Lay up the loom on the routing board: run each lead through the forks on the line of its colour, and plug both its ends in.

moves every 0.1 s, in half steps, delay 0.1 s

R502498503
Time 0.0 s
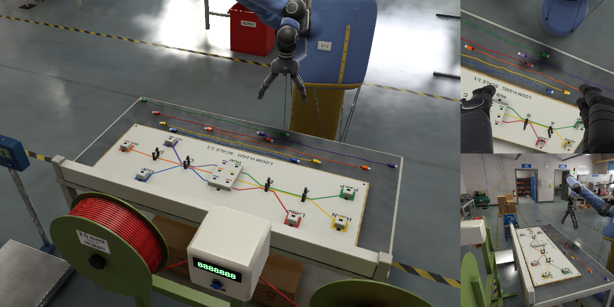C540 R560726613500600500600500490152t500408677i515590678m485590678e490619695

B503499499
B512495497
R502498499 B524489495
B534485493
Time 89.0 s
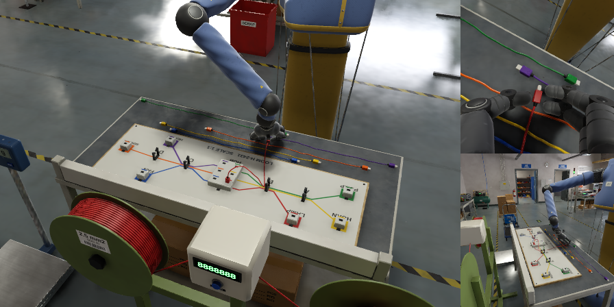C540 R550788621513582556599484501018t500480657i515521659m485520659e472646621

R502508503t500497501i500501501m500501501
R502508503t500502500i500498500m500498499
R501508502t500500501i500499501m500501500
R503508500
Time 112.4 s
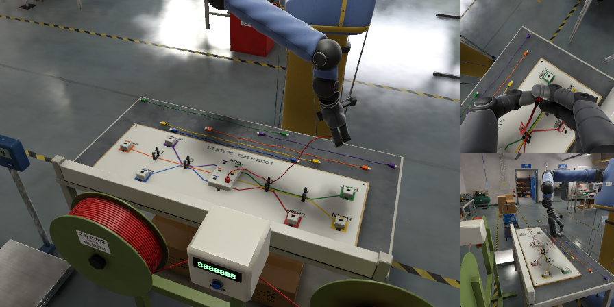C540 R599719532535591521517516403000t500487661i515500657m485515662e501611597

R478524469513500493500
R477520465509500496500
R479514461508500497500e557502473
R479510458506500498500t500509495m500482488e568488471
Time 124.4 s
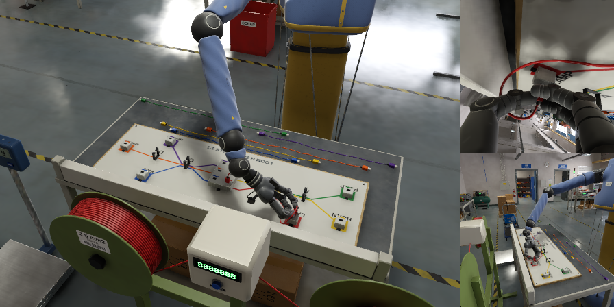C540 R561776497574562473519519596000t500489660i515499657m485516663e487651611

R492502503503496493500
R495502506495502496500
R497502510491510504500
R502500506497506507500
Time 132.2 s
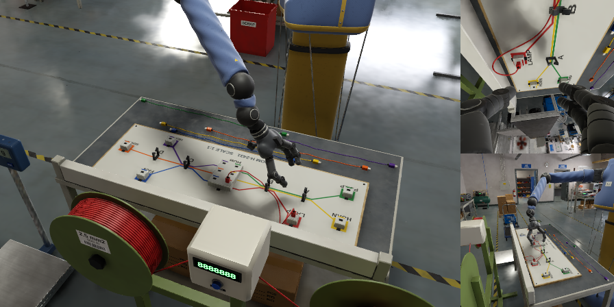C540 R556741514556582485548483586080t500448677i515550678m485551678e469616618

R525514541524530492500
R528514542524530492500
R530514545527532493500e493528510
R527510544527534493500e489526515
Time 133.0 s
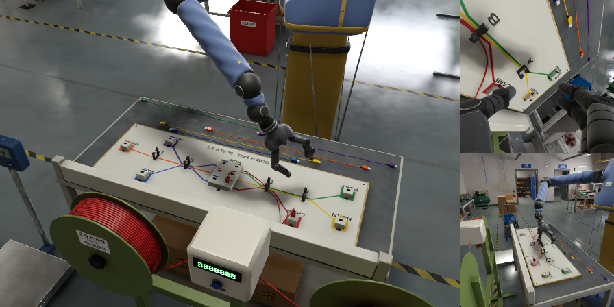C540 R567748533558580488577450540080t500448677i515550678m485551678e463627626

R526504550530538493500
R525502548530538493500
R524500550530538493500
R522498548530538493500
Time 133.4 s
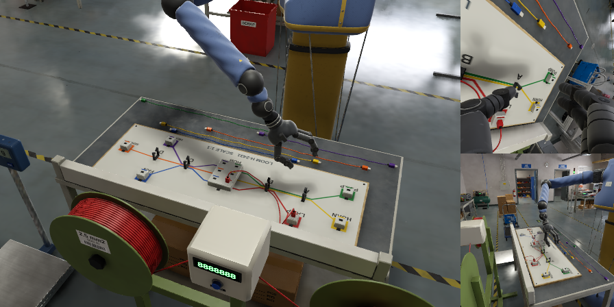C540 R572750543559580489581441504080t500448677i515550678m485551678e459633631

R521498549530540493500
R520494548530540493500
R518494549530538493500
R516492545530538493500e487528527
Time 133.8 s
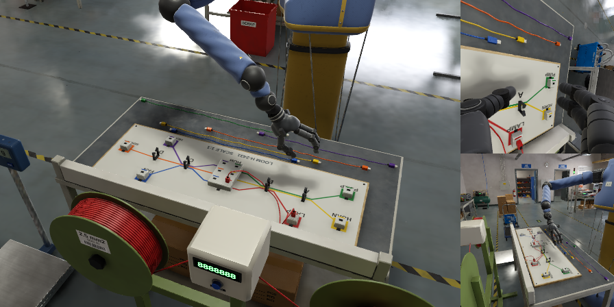C540 R577749553559580489573441466080t500448677i515550678m485551678e456639637

R514492544529540496500e485530531
R513490545529538496500
R512490543526538496500
R511488542525538494500
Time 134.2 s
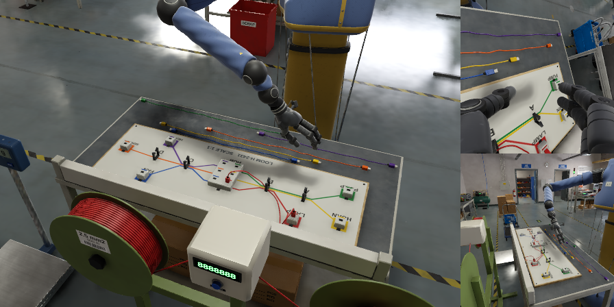C540 R579748563559580489556449434080t500448677i515550678m485551678e453644643

R509488540525536494500e486524532
R507488540525536497500e486524532
R505488538522534496500e487518529
R506486535522534496500e487516529
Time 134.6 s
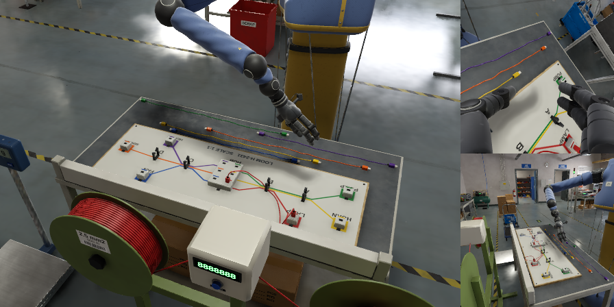C540 R581746572558580487532463413080t500448677i515550678m485551678e449648649

R505486534522532496500e488516528
R502488533519530496500
R502486530518530497500
R502486530518528497500
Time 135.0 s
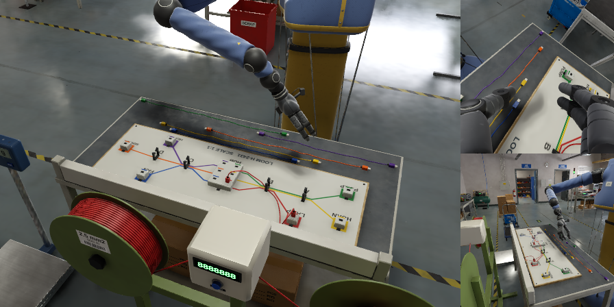C540 R581744579558580486508477403080t500448677i515550678m485551678e447651655

R503488528516526495500e490512527
R500488524515526497500e490514527
R499488526513524498500e490510524
R501488522513522498500e491506521
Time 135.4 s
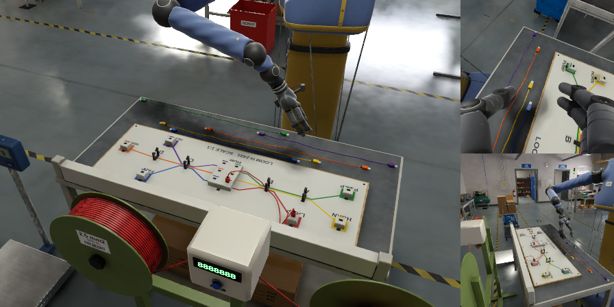C540 R581741585556581484487490401080t500448677i515550678m485551678e445653660

R501490522513520498500e495504516
R500492517510518497500e493504517
R499492516509514499500e491504519
R501490514506512498500
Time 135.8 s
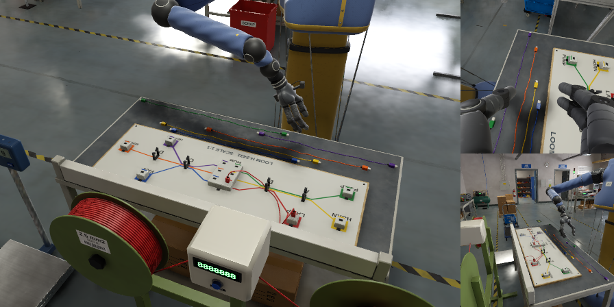C540 R580740589555581483471499404080t500448677i515550678m485551678e444654663

R501492512506512498500
R503494510504510499500
R501494509503506500500
R502496506503504500500
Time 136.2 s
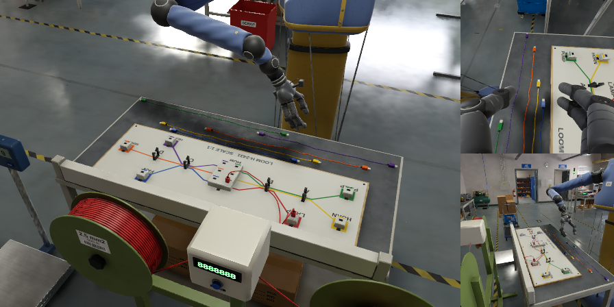C540 R580738591555582481463504407080t500448677i515550678m485551678e443655665

hold
R502498503500502500500
hold
hold
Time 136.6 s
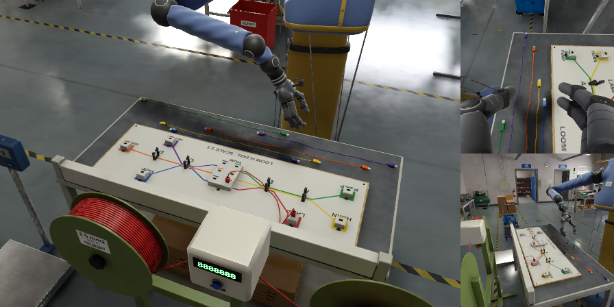C540 R580738592554582481460505408080t500448677i515550678m485551678e442655666

hold
R503510500
R503526500
R504550502
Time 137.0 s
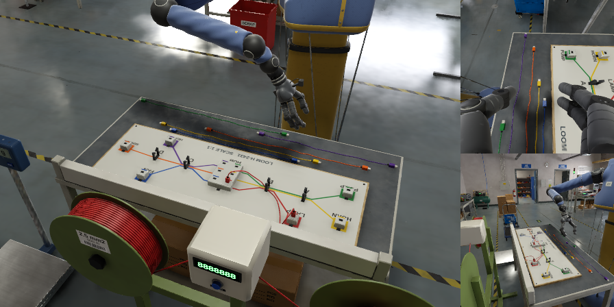C540 R579739592554582481460505408080t500448677i515550678m485551678e443655666

R504568502
R502588503500500500500
R501598502500500500500
R501598502e514542509
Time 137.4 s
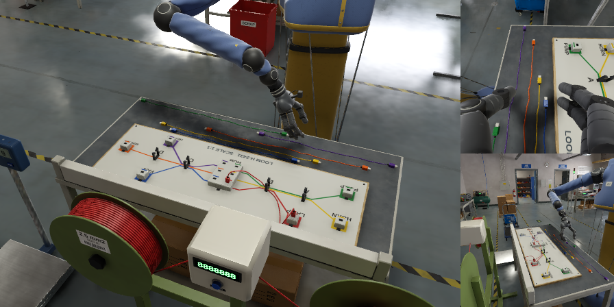C540 R580754591554582482461506408080t500448677i515550678m485551678e445663667

R502588503
R502570503
R501554504
R500534503
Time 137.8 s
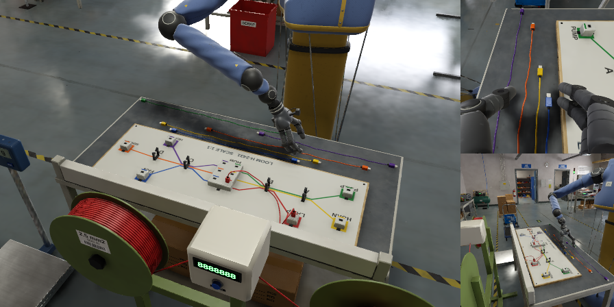C540 R580773591555582482461506408080t500448677i515550678m485551678e448672668

R502518503
R503506500
hold
hold
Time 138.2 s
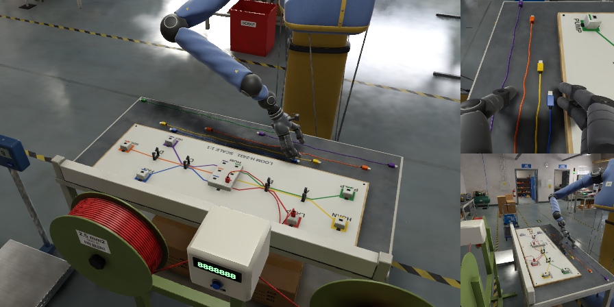C540 R580779592555582482461506408080t500448677i515550678m485551678e450674669

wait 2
R503500500500498500500
R506504501
R506506501500498500500
R504508502
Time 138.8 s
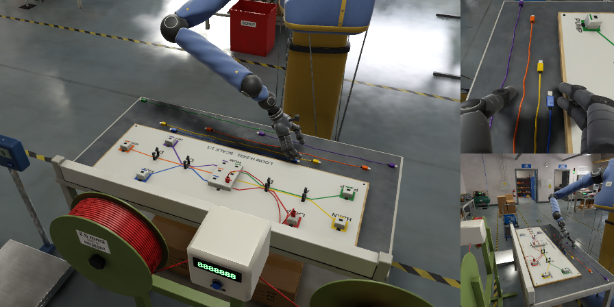C540 R580780591555582482461506408080t500448677i515550678m485551678e450675669

R501508502
R501508502
R501508502
R501508502
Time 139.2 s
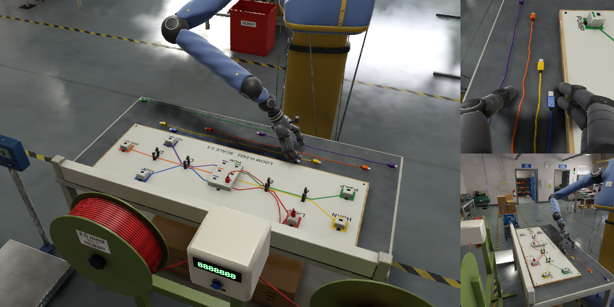C540 R580782591555582482462506408080t500448677i515550678m485551678e451676669

R501508502
R502508503
R504506502
R503494500
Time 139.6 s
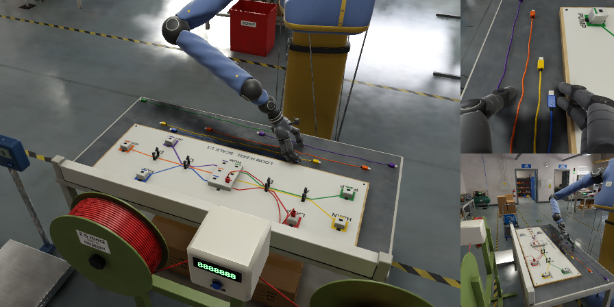C540 R580784591555582482462506408080t500448677i515550678m485550678e451677669

hold
hold
hold
R501498502
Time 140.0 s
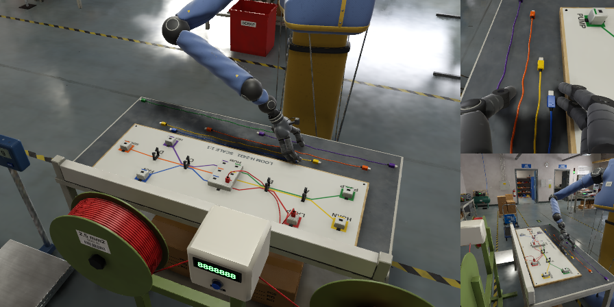C540 R580783591555582482462505408080t500448677i515550678m485550678e451677669

hold
R504498505
R505498511
R509498516
R512496523
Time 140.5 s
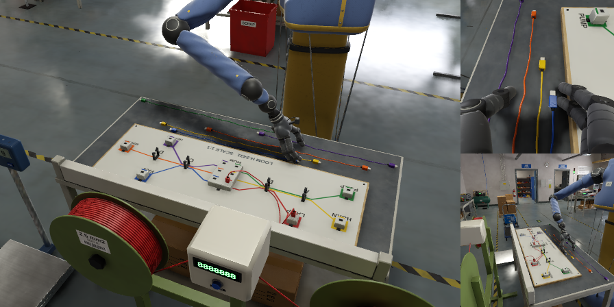C540 R581784593555582482462506408080t500448677i515550678m485551678e451677669

R514494529
R515492531498500501500
R513486525t500507496i500493495m500493496
R509476516498498501500t500511489i500488487m500488488
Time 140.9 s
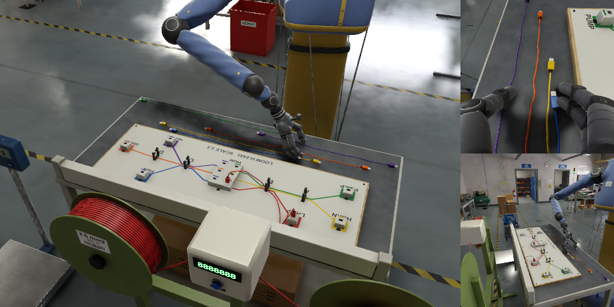C540 R583783598554582482462505408080t500448677i515550678m485551678e450678672

R502474503497494502500t500512487i500486484m500488487
R497486492491488504500t500513486i500488487m500488486
R492500486485482506500t500510491i500489494m500489492
R489512481482478506500i500490498m500489495e498492497
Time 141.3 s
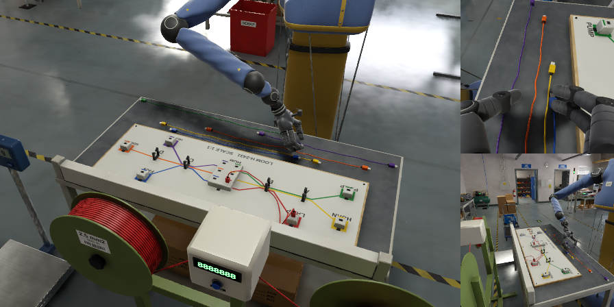C540 R583779599554582481466501406052t500461664i515535662m485536665e449676672

R489518481482478506500i500494499m500491498e498494497
R490520483485482506500t500502499i500495499
R493520490489488505500t500504500
R496514495492494503500t500502501i500499500m500499500
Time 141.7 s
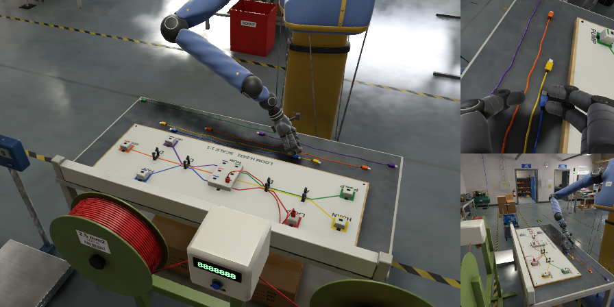C540 R580784594553582479482486403034t500469658i515525660m485525660e450676671

R500510500t500501499i500497499m500497499
Rt500501500i500499500m500499500
Rt500503499i500498499m500498499
Rt500508498i500495498m500496498
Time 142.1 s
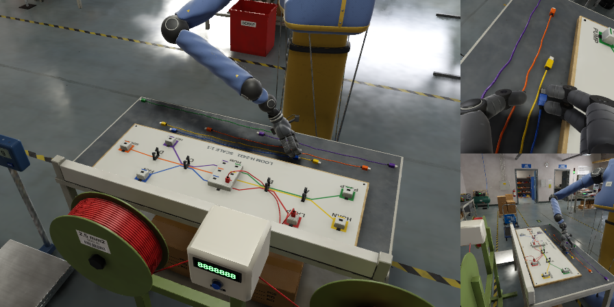C540 R580786594553582478484484403029t500471658i515523660m485523660e450677671

Rt500503500i500501500m500501500
Ri500502501m500502501
hold
hold
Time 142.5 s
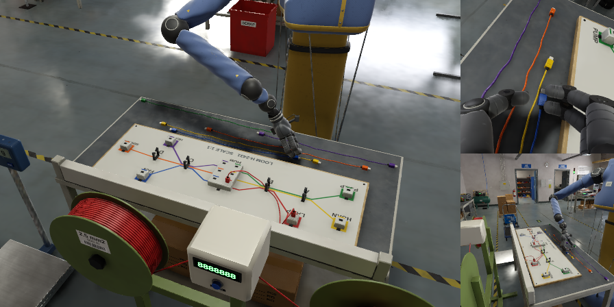C540 R580786593553582478484484403025t500475658i515523659m485523659e450677671

R502498499500498500500
R498498494500494500500
R496498491500492500500
R495498489500492500500
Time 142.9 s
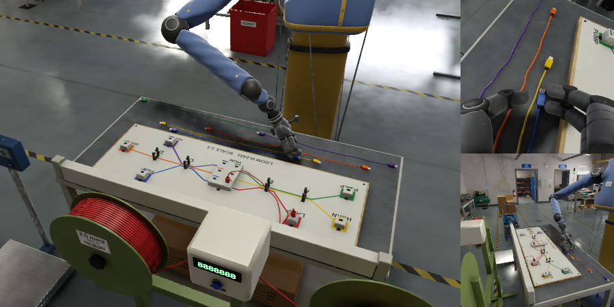C540 R579786592554582479487484402026t500475658i515524660m485524660e450676670

R496498491500492500500
R498496494500492500500
hold
R500498500
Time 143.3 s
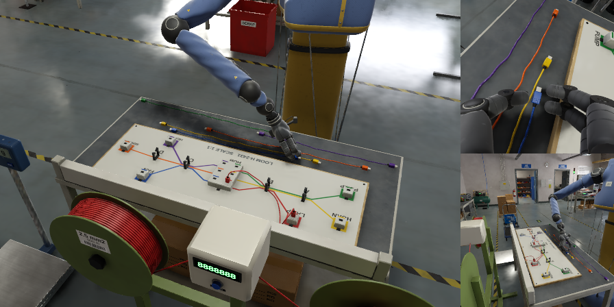C540 R578786591555582482492484402026t500475658i515524660m485524660e451675668

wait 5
R503498500
hold
hold
hold
R501500502t500501500i500499500m500499500
R501504502500498500500t500503499i500497499m500497499
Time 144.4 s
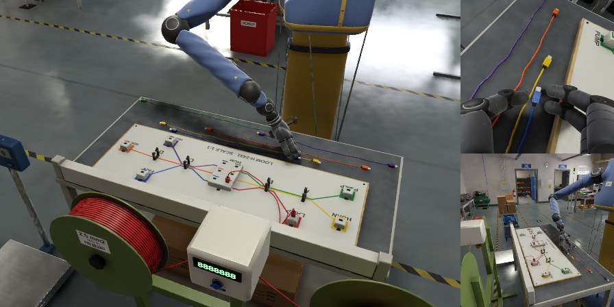C540 R578786590555582482492484402026t500475658i515524660m485524660e451675668

R501508502500496500500t500501500i500499500m500499500
R503508500t500504499i500497499m500497499
R504508502t500501501i500498501m500498501
R504508502t500501500i500499500m500498500
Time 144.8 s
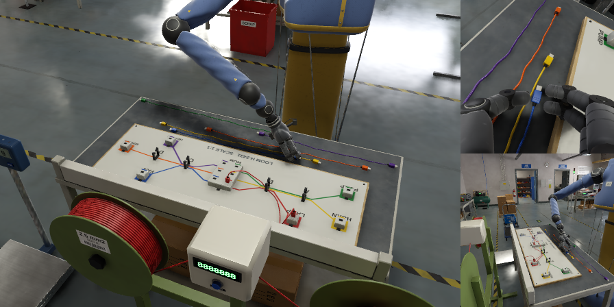C540 R578788590555582483494484401021t500478658i515522659m485522659e451676667

R501508502t500500501i500499501
R501508502
R501510502
R501496502m500501501
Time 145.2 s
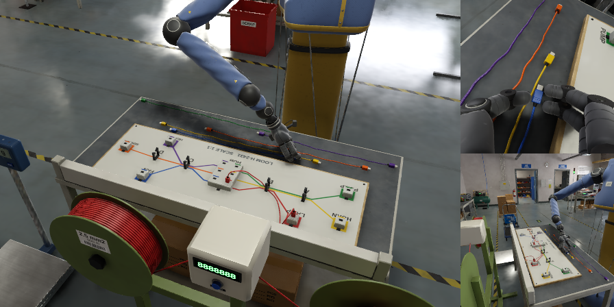C540 R578790590555582483494484402020t500478658i515520660m485520659e452677668

hold
hold
hold
hold
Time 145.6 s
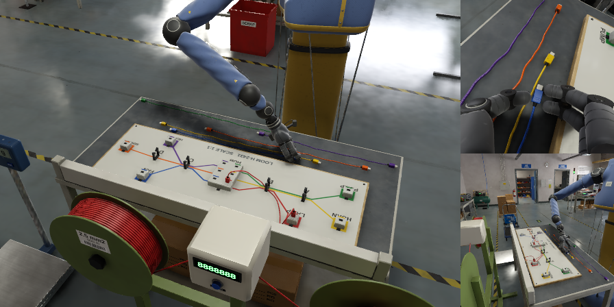C540 R578789590555582483494484401020t500478659i515520660m485520660e452677668

hold
Rt500505500i500495500m500495500
hold
Ri500495500m500495500
Rt500504500i500495500m500495500
Ri500495500m500495500
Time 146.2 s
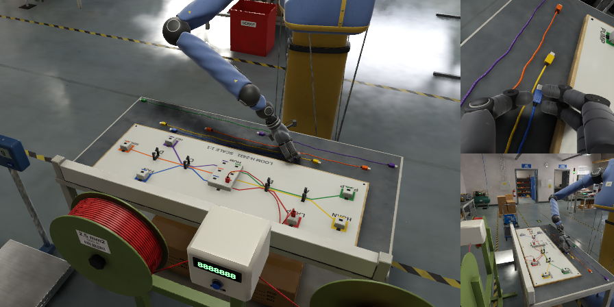C540 R578789590555582483494484401011t500483659i515516660m485516660e452677668

Rt500498500i500495500m500498500
Ri500495499m500500499
Rt500500499i500498500m500499499
Rt500505498i500498499m500497499
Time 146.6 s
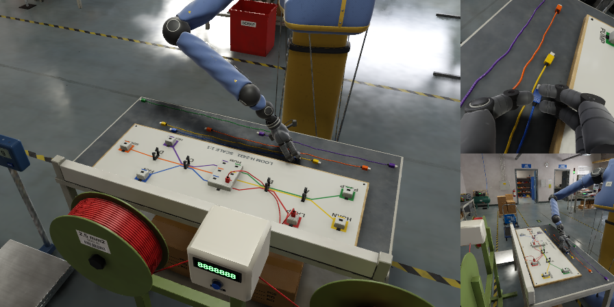C540 R578789590555582483494484401008t500482659i515510660m485514661e452677668

Rt500508497i500497498m500494498
Rt500509496i500496497m500493497
Rm500492496
Rt500508495i500497498m500490495
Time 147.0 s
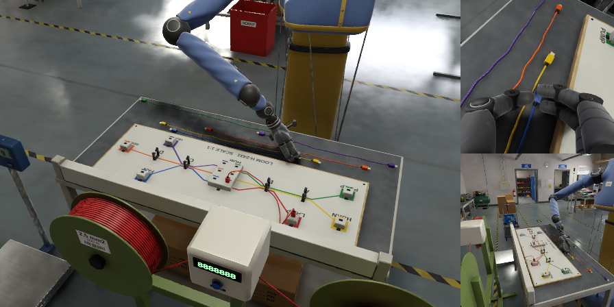C540 R578789590555582483494484401005t500484659i515507658m485515661e452677668

hold
hold
R503490500t500510494i500497499m500488494
R501480502t500516491i500493497m500483491
R496464498498498504500t500519488i500491495m500480489
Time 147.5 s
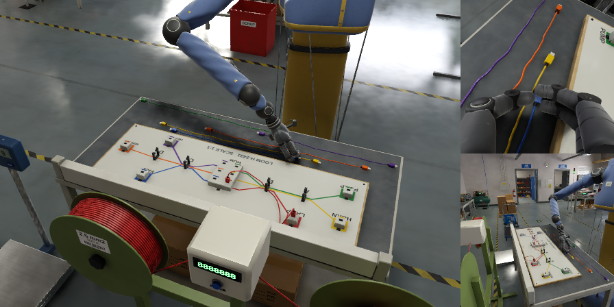C540 R578789590555582483494484401003t500484659i515504657m485515661e452677668

R489446495496494508500t500519488i500492496m500478488
R476424490493488515500t500519487i500494497m500476486
R464408484491482521500i500494497e480434475
R454396477486476528500m500475485e481422467
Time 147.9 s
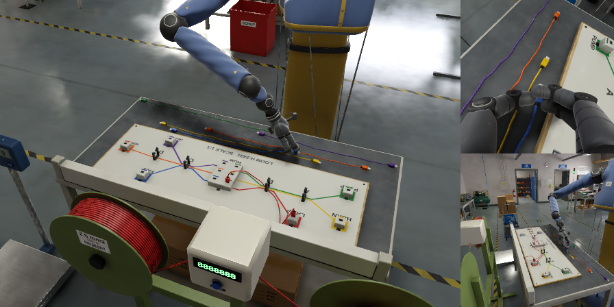C540 R575778589551584483500481402000t500487659i515499655m485517663e449671667

R445390476483470532500e484418465
R441388473483470535500
R440388472483470537500
R438390473483470537500
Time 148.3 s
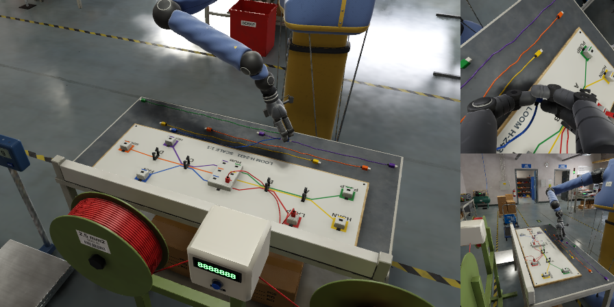C540 R562755584535591480524471407000t500487659i515499655m485517663e445654661

R437394474484470536500e492424476
R429412470484470536500e491430484
R418432465483470537500
R406460462483470537500t500519488i500494496m500474484
